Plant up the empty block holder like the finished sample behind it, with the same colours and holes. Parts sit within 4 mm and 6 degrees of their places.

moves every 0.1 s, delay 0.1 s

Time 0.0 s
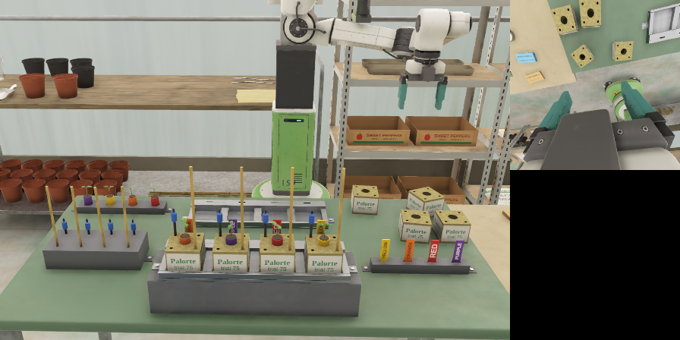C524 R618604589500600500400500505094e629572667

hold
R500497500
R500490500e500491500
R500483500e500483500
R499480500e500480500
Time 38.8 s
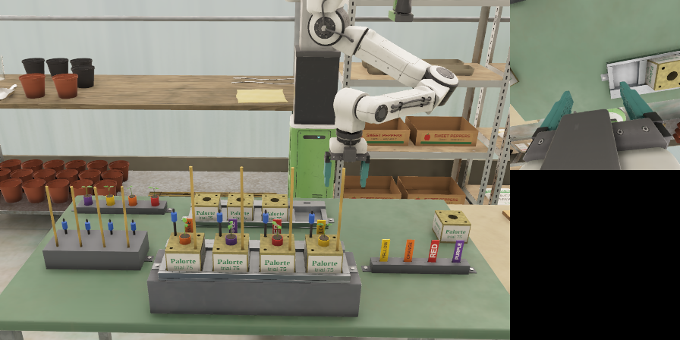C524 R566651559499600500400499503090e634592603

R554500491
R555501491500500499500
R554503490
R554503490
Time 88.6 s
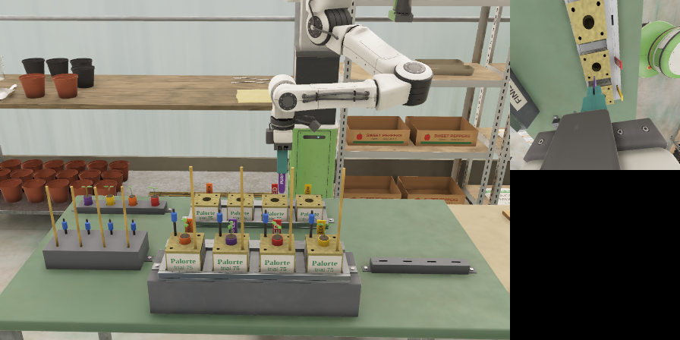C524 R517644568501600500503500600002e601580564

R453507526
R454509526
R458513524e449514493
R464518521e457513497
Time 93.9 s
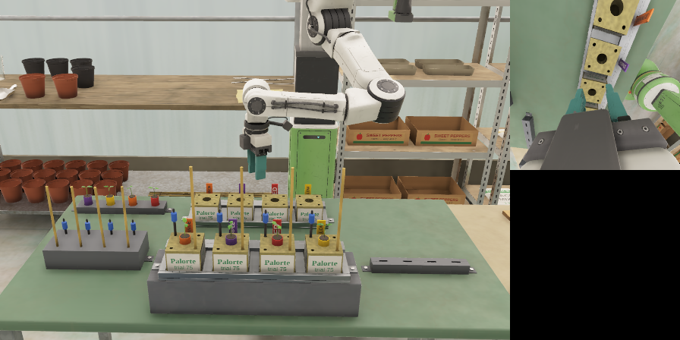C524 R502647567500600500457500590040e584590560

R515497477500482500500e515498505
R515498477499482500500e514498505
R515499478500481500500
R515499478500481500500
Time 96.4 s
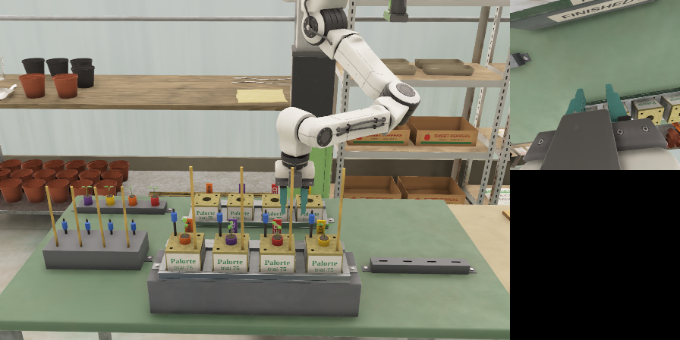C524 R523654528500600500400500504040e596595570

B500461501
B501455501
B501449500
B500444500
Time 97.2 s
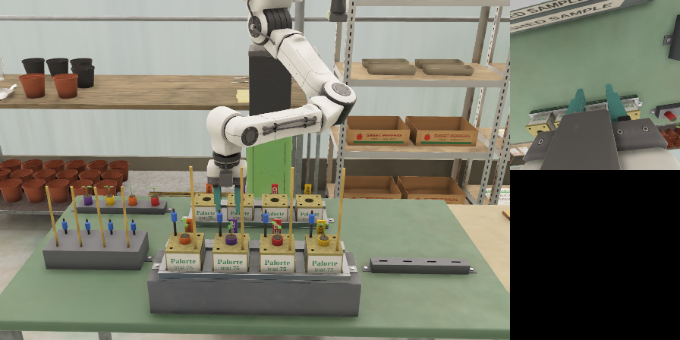C524 R479654529500600500400500503040e554595571

B500437501
B500438501
B501440500
B501444500
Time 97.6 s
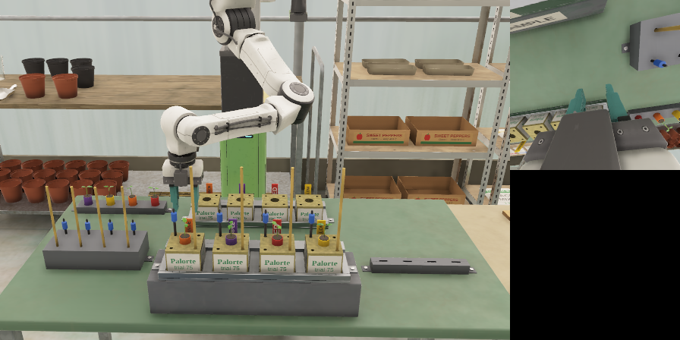C524 R452654530500600500400500503040e526595573

B500449501
B500455501
B500461500
B500468500
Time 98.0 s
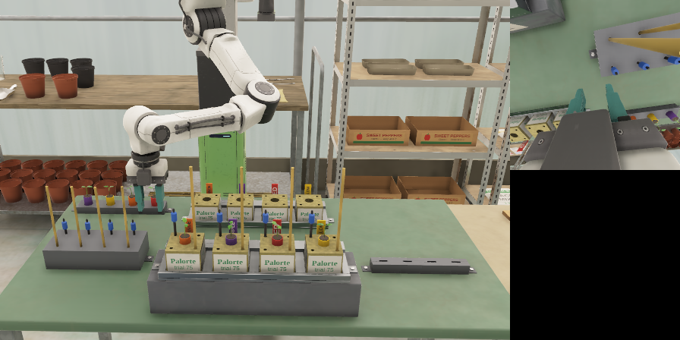C524 R430654531500600500400500503040e503595574

B500476501
B500484500
B500491500
hold
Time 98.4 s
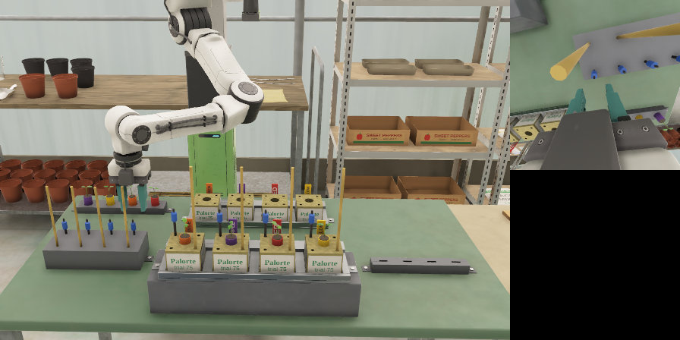C524 R421654532500600500400500503040e492595574

hold
hold
hold
R500506492500500500486
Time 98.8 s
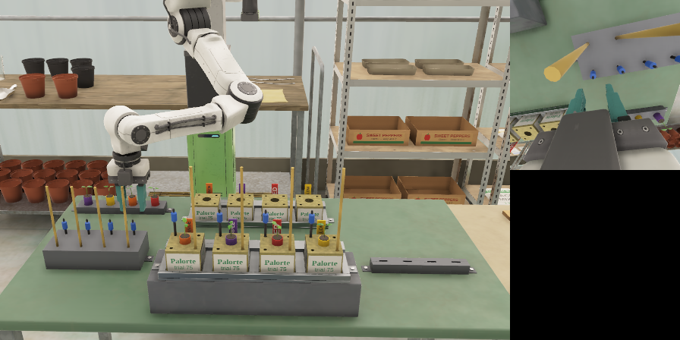C524 R421654532500600500400500503040e492595574

R501512485499501500500
R500519488
R500522496
R500521499
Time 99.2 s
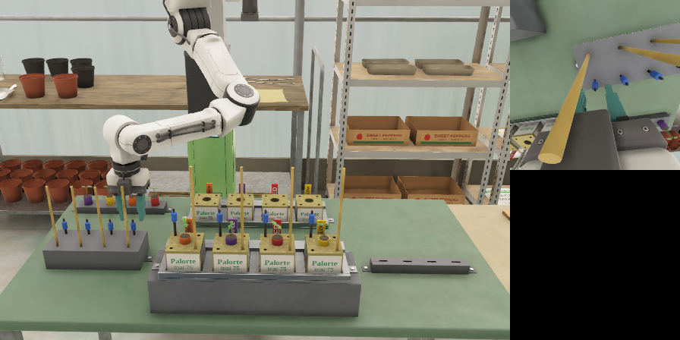C524 R421661527500600500400500503033e489596574

R501516500
R500509500
hold
hold
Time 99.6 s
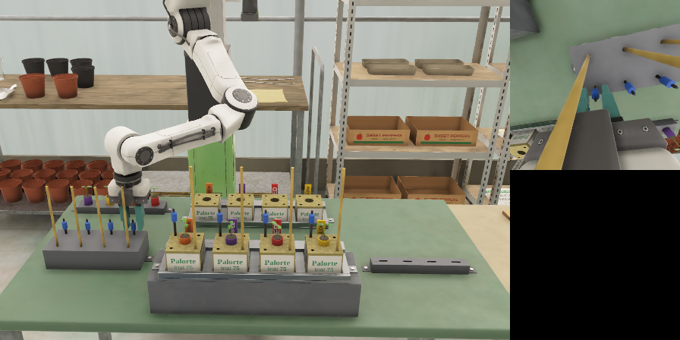C524 R421666527500600500400500503026e488600575

hold
R500499501500500500482
hold
R499500500
R499500500
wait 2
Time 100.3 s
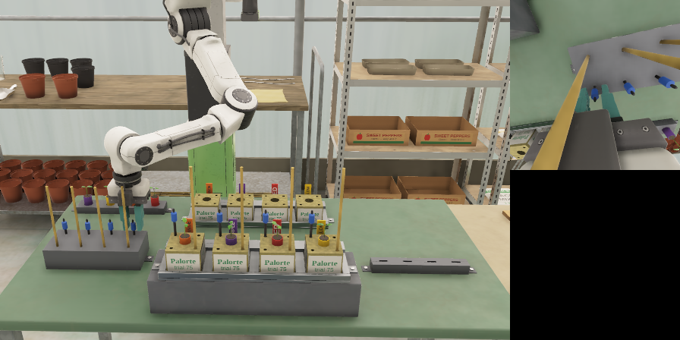C524 R421666527500600500400500503021e488600575

hold
hold
R500493500
R500480500e504489495
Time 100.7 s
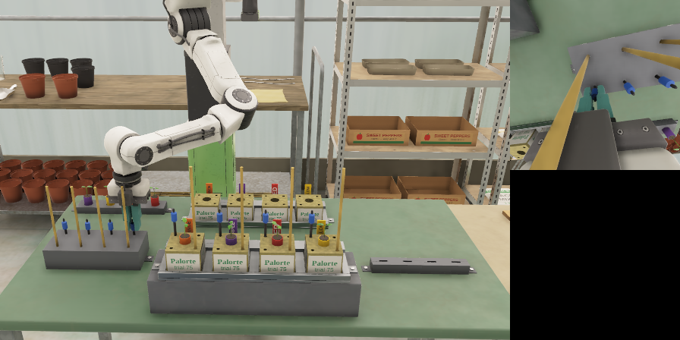C524 R421666527500600500400500503012e488600575

R500466500e506483493
R500456500e506479492
R506454503e510480495
R517460508e518483502
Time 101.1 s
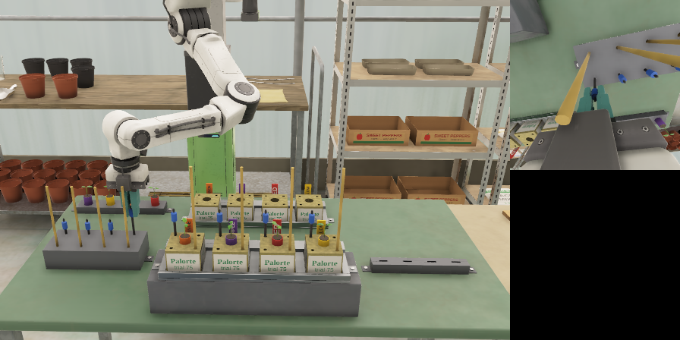C524 R421654527500600499400500503012e490594573

R530470513e528488512
R541479517e535492521
R547485520e539496529
R550489521e539496533
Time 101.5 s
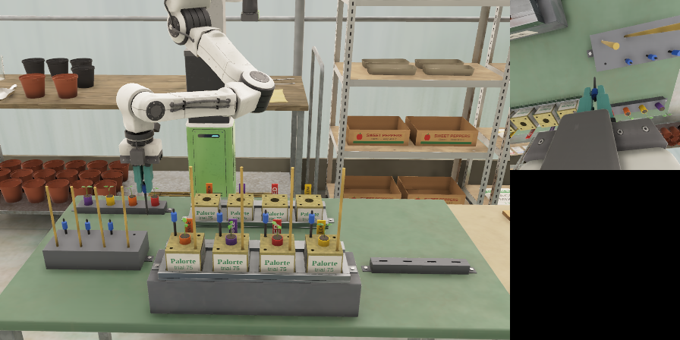C524 R432640532500600499400500503012e502588577

R550491522
R550493522
R550495522
R551496521e530494542
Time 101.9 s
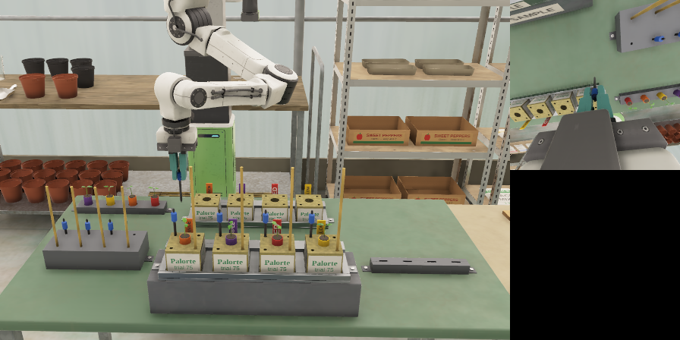C524 R454636541500600499400500504012e518587593

R551497521
R551498522
R550499522
R550500521
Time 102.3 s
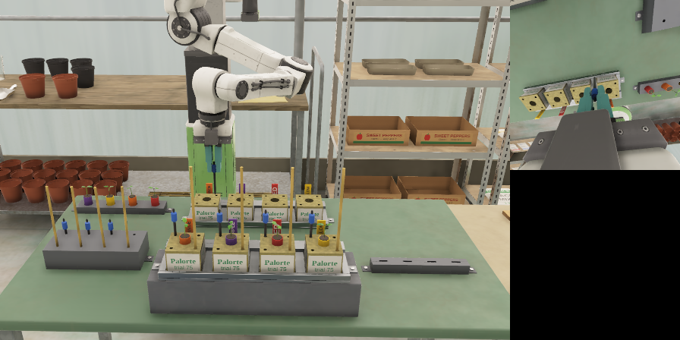C524 R476635550500600499400500504012e530585612

R550501521e514493544
R551502522e512492545
R551503522e509493543
R550505522e505495539
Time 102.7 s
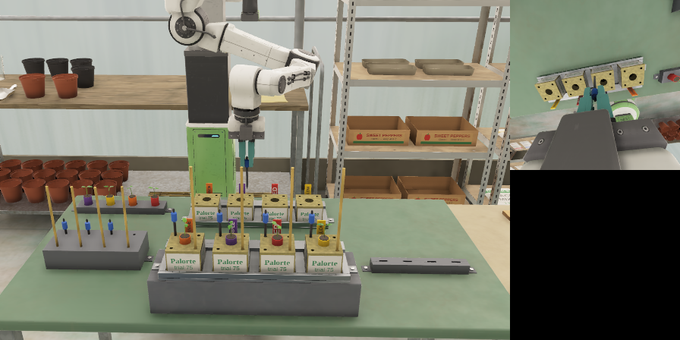C524 R497635559500600499400500504012e537583632

R550507521
R550509521
R547511520
R541514518
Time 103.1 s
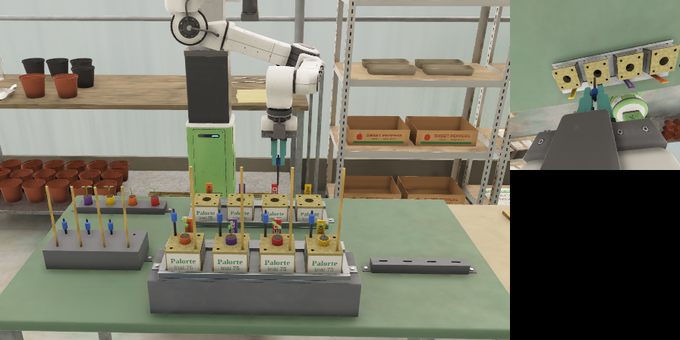C524 R519638568500600500400500504012e538582648

R531517513
R518519508e498503507
R508516504e499502502
R502509501e499503500
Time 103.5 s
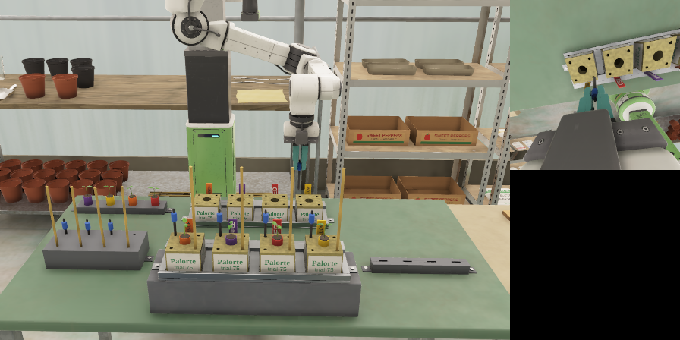C524 R533645573500600500400500504012e537584656

hold
R499501500
R500500500
hold
hold
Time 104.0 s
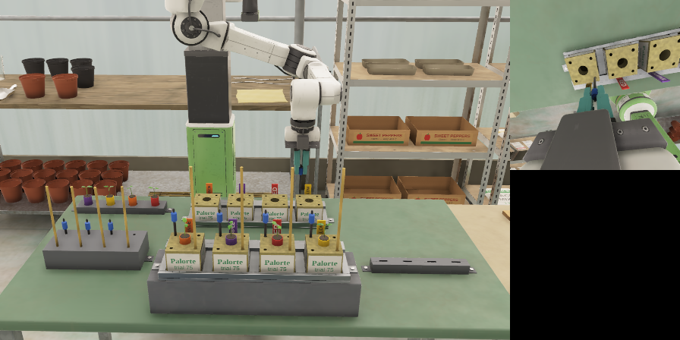C524 R533648574500600500400500503012e537584656

hold
R500501502
R500503503
R500504504
R500503503
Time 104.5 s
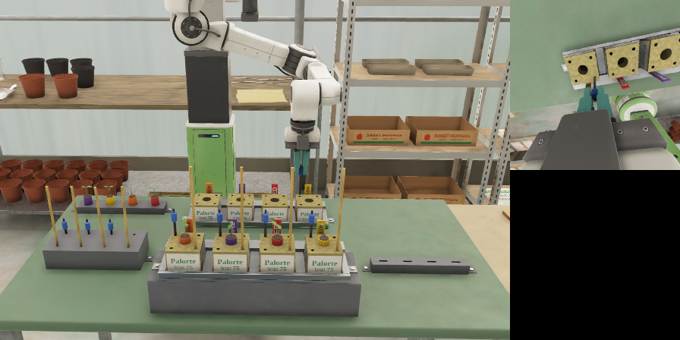C524 R533649574500600500400500503012e537585657

R500504502
R500505501
R500506501
R500505501
